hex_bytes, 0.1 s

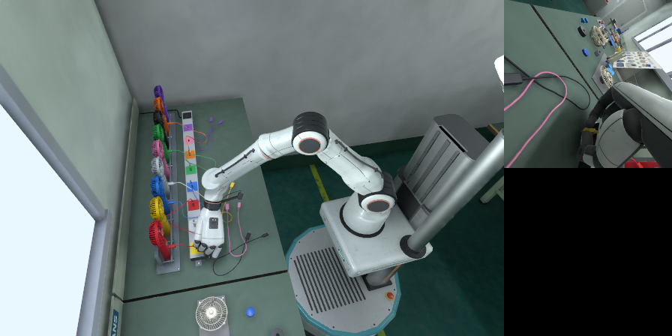R -185 1126 515, -35 93 -11, 19 -4 -98, 0, tips 24 51 155, 26 80 157, 9 63 89, -14 59 80, -31 59 73. Base. Camera 1137, -1 77 64, 100 1 0

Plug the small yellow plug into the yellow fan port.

7EF802810800800800FF08008008008008008008007F88137F57F981F8057F780F800800800
